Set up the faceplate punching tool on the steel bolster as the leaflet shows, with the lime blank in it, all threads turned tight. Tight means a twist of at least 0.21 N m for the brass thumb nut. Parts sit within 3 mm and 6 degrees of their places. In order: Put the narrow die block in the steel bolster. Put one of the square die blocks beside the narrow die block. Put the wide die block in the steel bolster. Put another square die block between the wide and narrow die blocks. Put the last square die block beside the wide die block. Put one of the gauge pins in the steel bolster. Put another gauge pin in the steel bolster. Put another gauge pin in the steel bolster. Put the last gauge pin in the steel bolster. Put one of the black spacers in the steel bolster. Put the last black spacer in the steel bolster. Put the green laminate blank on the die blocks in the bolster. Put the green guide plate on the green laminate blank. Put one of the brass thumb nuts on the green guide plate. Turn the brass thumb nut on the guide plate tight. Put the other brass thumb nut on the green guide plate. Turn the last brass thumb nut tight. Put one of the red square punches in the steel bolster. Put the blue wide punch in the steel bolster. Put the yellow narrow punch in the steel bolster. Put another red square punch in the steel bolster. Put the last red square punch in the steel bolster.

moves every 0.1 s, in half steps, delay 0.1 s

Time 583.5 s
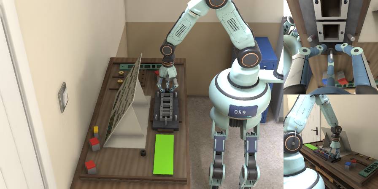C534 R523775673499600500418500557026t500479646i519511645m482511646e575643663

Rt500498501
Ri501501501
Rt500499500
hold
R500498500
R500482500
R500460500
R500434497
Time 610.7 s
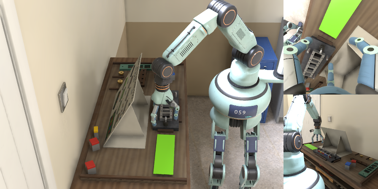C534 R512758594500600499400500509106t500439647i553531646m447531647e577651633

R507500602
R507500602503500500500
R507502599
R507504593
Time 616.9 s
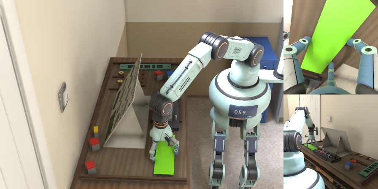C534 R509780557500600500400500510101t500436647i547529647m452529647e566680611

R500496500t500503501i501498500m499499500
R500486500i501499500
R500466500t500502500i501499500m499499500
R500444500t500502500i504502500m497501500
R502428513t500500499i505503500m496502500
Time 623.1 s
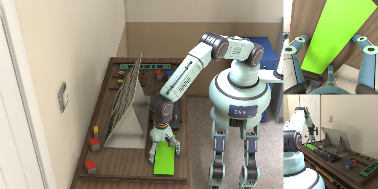C534 R510781557500600500401500510127t500428646i561536647m438536646e567680611

Ri492495499
Ri496498500m505497500
Ri496498500m505497500
hold
Rt500501500
Rt500499500i498499500m503499500
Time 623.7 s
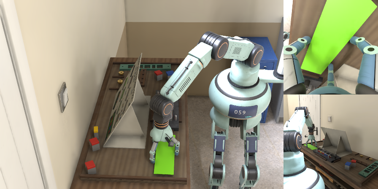C534 R510781557500600500401500510111t500435646i554532646m445532646e567680611

Rt500503501i494496501m507496501
Rt500505501i492495501m508495501
Rt500508501i491494501m509494501
Rt500508500i493495500m507495500
Rt500506500i496497500m504496500
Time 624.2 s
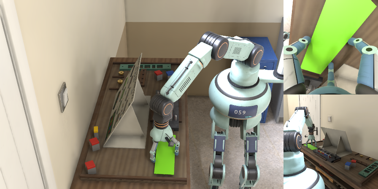C534 R510781557500600500401500510104t500435647i549529647m451530647e567680611

Rt500505500i499498500m501497500
R500500500t500504500i501498500m499498500
R500490500t500503501i501499500m499499500
R500476500i501499500m499499500
R500454500t500502500m499499500
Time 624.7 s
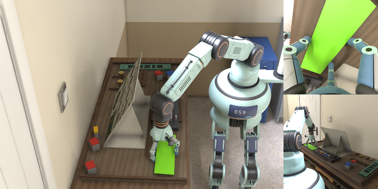C534 R510779557500600500401500510102t500437647i549529647m451529647e567680611

R500436506t500501500i505502500m495502500
R501426525
R503426549
R506442573
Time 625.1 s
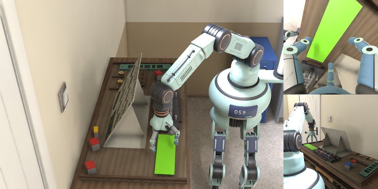C534 R510765561500600500401500510106t500438647i553530647m447530647e569672614

R507464590
R505482597
R506490600
R507496602500498500500
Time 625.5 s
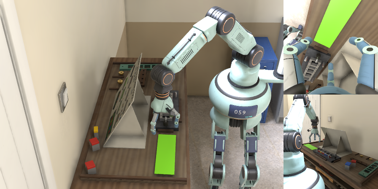C534 R511758581500600499401500510107t500438647i553531647m447531647e574658625

R507500599
R506500600
R507500602503500500500
R507500602
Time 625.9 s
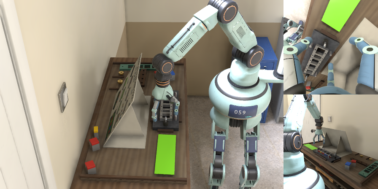C534 R513758603500600499400500509107t500438647i553531647m447531647e578649636

R507500602503498500500
R507502599
R507504593
R505512580
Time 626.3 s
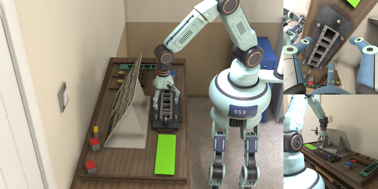C534 R515758625500600499400500508107t500438647i553531647m447531647e581644645

R504520564
R502530545
R500536530
R501536514
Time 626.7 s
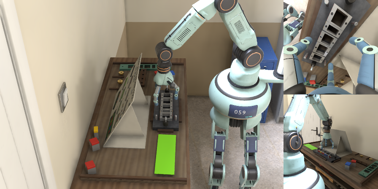C534 R516763637500600500400500508107t500438647i553531647m447531647e580643650

R500530506
R501516501
hold
hold
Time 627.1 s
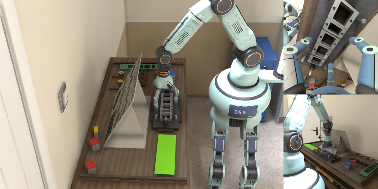C534 R516768639500600500400500508107t500438647i553531647m447531647e577645649

hold
hold
R498484496
R498470485t500495500i505503500m495503500
R497474456t500490500i509505500m491505500
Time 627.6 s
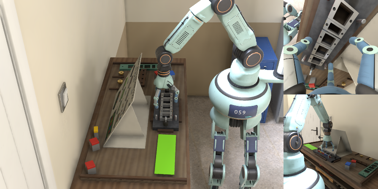C534 R515767638500600500400500508107t500438647i553531647m447531647e577644649

R494486427
R492498408
R492504400
R492508400
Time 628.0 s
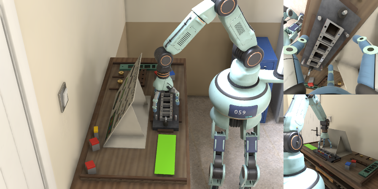C534 R514764624500600500400500508126t500429647i562536647m438535647e578645644

R493508401
R492508400
R493506401
R492506400
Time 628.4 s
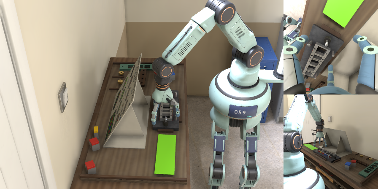C534 R512765603500600501400500508127t500428647i562536647m438536647e575652635

R492508400
R492508400
R492508403
R493508404
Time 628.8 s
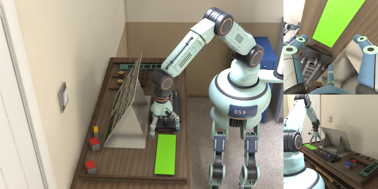C534 R511767580500600501400500508127t500428647i562536647m438536647e572661624

R492510408
R493520425
R496530445
R497532470
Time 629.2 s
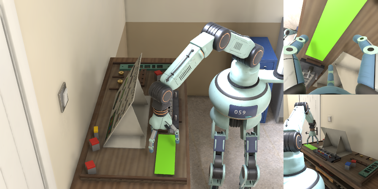C534 R509769561500600501400500508127t500428647i562536647m438536647e568673614

R500528489
hold
R500504500
R499500501
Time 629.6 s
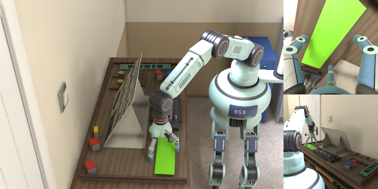C534 R509775557500600500400500508127t500428647i562536647m438536647e567678612

hold
hold
hold
R507508501499502499500
R513516501
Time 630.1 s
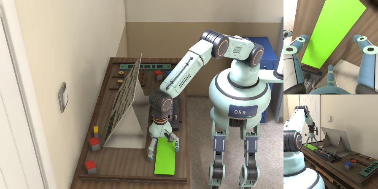C534 R509775557500600500400500508127t500428647i562536647m438536647e567678612

R511520500500502500500
R506524500
R500520500
R499514499
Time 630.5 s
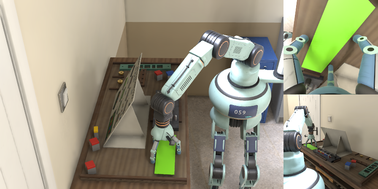C534 R511779557500600500400500510127t500428647i562536647m438536647e567679611

R500510500
R500510500
R500506500
hold
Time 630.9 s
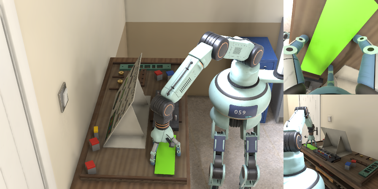C534 R510782557500600500400500510127t500428647i562536647m438535647e567680611

hold
R500500500
R500498500t500506500i496498500m505498500
Ri491495500m509495500
hold
Ri497498500m503498500
Ri498499500m502499500
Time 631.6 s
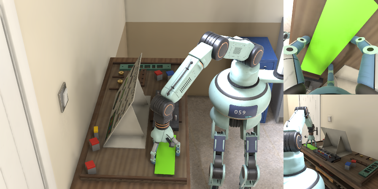C534 R510782557500600500400500510113t500434647i555532647m445532647e567680611

Rt500501500
Rt500503500
Rt500502500m502499500
Rt500505500i494496500m507496500
Rt500506500i493495500m508495500
Rt500507500i492495500m508495500
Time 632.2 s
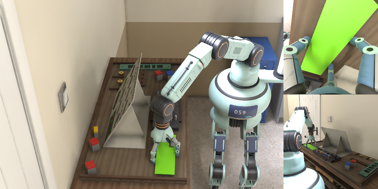C534 R510782557500600500400500510109t500436647i553531647m447531647e567680611

Rt500507500m507495500
Rt500506500i497497500m504496500
Rt500504500i499498500m501497500
Rt500503500i501498500m500498500
R500498500i501499500m499499500
R500492500t500503500i502499500
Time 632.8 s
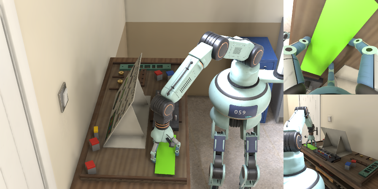C534 R510782557500600500400500510103t500436646i549530647m452530646e567680611

R500486500m499499500
R500482500t500502500
R500482500m499499500
R500488500
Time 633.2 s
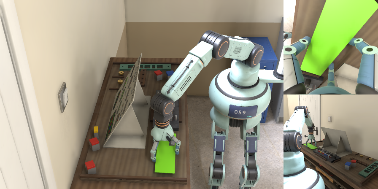C534 R510779557500600500400500510105t500436646i550531647m450531646e567679611

Rt500502501i501499500
hold
hold
R500480500
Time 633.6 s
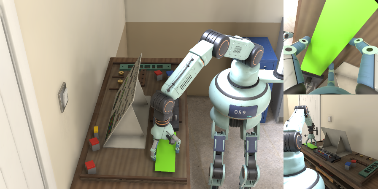C534 R510778557500600500400500510105t500435647i551531647m450531646e568678611

R500458503
R501436514m499499500
R501426531
R504436561
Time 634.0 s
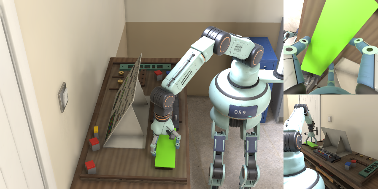C534 R510770558500600500400500510105t500435647i551531647m450531646e569674613

R506458587
R506478600
R506490603
R506496603
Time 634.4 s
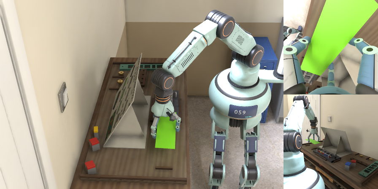C534 R512760575500600499400500510106t500435647i551531647m450531646e574660624

R504498605501498499500
R504500605
R506500603
R507500604
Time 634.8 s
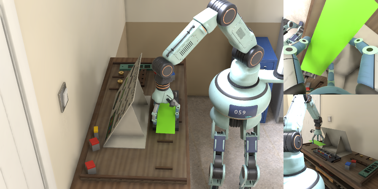C534 R513759598500600499400500509106t500435647i551531647m450531646e577650635

R507500604
R506502603501498501500
R504504599
R503510585
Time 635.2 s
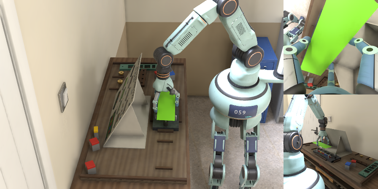C534 R514759621500600499400500508106t500435647i551531647m450531646e580644644

R503520568
R502530548
R501538531
R501536517
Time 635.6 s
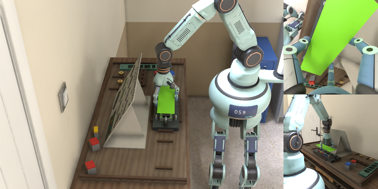C534 R515763635500600499400500508106t500435647i551531647m450531646e579643649

R502528507
R501516501
hold
hold
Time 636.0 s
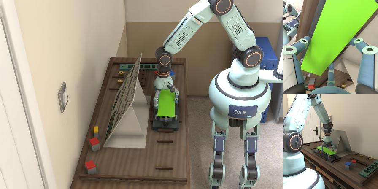C534 R515770638500600499400500508106t500435647i551531647m450531646e576645649

hold
R500500500
R500502500
R499508499501500499500
R500514497
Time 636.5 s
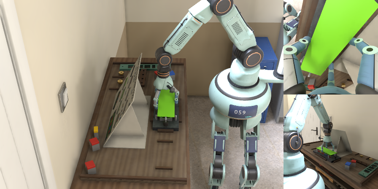C534 R515770638500600500400500508106t500435647i551531647m450531646e576645649

R500518497
R500518500
R500516500
R500512500
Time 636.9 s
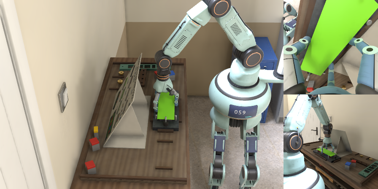C534 R515774638501600500400501508106t500435647i551531647m450531646e573647648

R500508500
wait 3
Rt500502500i501499500m499499500
Rt500501500i503501500m496500500
Rt500499500i506502500m494502500
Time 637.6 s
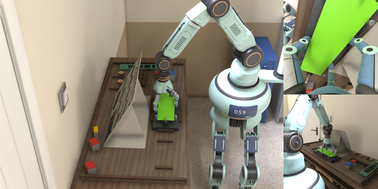C534 R515775638501600500400501508106t500436647i551531647m450531646e572648648

Ri506502500m494502500
Rt500499500m495502500
Rt500499500
Rm499500500
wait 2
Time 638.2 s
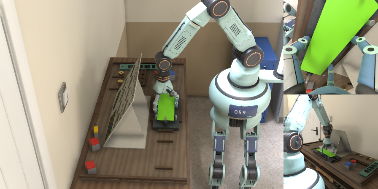C534 R515775638501600500400501508116t500434647i557533647m443533647e572648648

hold
R500480500
R500458503500502500500
R499440521499510501500
R498434544497518500500t500507500i495497500m505497500
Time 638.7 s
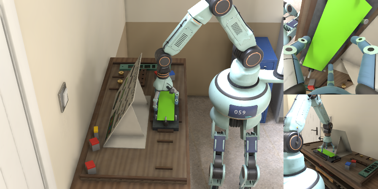C534 R515771638501600500400501508116t500434647i557533647m443533647e575646649

R496454575496530499500t500513500i490494500m511494500
R493478599493540499500i490494500m511494500
R490494611493546499500t500507500i490494500m511494500
R490498611494546497500t500503500i490494500m511494500
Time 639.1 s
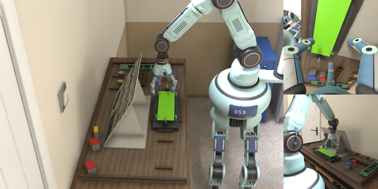C534 R514761656500600495406502533093t500446647i548528647m453527646e580641657

R492500609493546496500t500503500i490494500m510494500
R493502608493546496500t500505500i496498500m504497500
R493502611493546496500t500508500i496498500m504498500
R492502609493546496500t500502500i496498500m504498500
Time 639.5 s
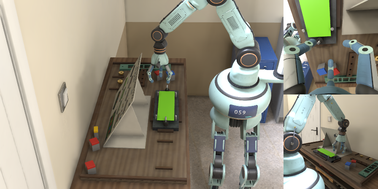C534 R513761680500599489423507564076t500450647i539522647m462522647e576641668

R490504608494544495500t500512498i481489495m518490495
R486506607494544495500t500505500i498499500m501500500
R482510605494544495500t500503500i499500500m500500501
R479514606494544492500t500499501i508505502m492505502
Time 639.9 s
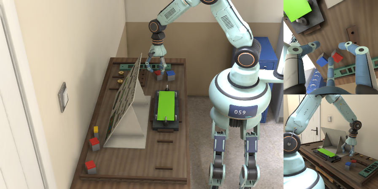C534 R510762704499599483450514585057t500459646i530517645m470517645e572645681

R473520603494542492500
R469524602494540492500
R464528598494538492500
R463532591495536493500m499500500
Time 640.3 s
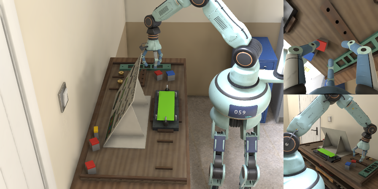C534 R504766726500597478480522595066t500458647i535521647m465521646e564654697

R466532578496532496500
R473530562496526496500
R483528539497516497500
R490524520500508500500
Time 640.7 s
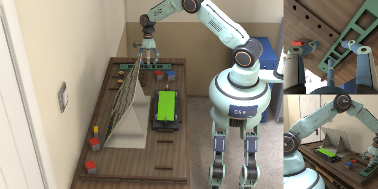C534 R497773742499596474502526596067t500458647i536521647m464521646e557667710

R496514507
R499504501
R500498500500500500500
hold
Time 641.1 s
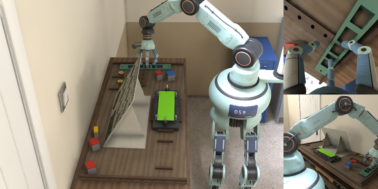C534 R496775743498597474504526596067t500458647i536521647m464521646e556671713

hold
R500508497
R500514497
R499516499501500499500
R499516499
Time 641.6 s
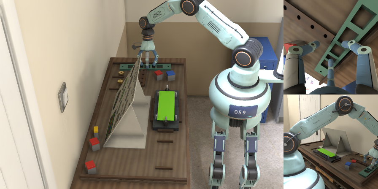C534 R496777743498596474504526596067t500458647i536521647m464521646e555671713

R499516499
R501514499500498500500
R500508500
hold
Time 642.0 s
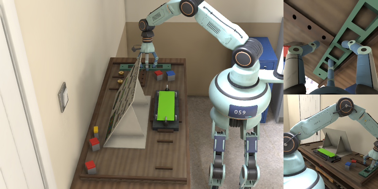C534 R496780743499597474504526597067t500458647i536521647m465520646e554673713

hold
Rt500505500i496497500m504498500
hold
R501502499t500505500
Rt500503499i495498499m504498499
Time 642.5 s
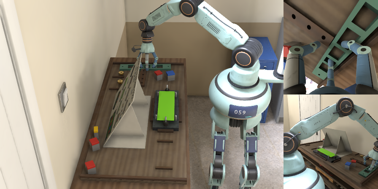C534 R496780743499597475504525597062t500462647i535520647m465519646e554673713

Rt500512496i483491495m517491495
Rt500522492i470484488m529484488
Rt500523491i466481484m533482484
Rt500490504i497501501m502502501
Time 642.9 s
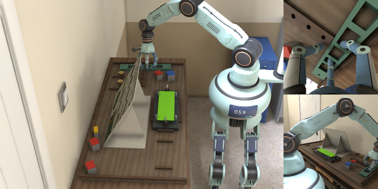C534 R496781743499597475504525597049t500475643i533516646m468516646e554673713

R503498494t500482507m502504501
R512498492500502500500
R522502493500504500500i495503500m504504500
R531502493499506499500i491501499m504502500
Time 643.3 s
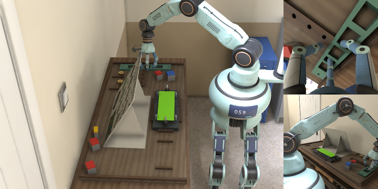C534 R497780742499597475504525597057t500467646i536518647m468517647e555672713

R537502493499506499500i488501499
R539504493500506497500i484499498m499500501
R539504493500506497500i482499498m498499501
R537504493499506499500i480498497
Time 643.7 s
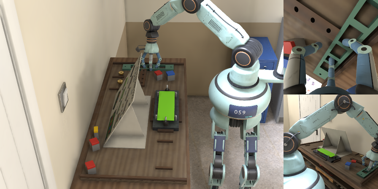C534 R502780741497597475507525596059t500466647i540520648m472519646e558667712

R538504491499506499500i479498496m498499500
R538504491500506497500i478497496m498499500
R539504493498506496500i478496496
R538504491497508497500i478495495m500499500
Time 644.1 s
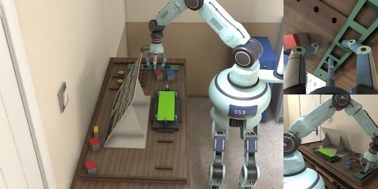C534 R509780740496597476511525596058t500466647i537520647m469518647e561663711

R538504491i478495495
R538504491499506499500i478495494m502499499
R538502491500508497500i477495494
R538502491m504500500
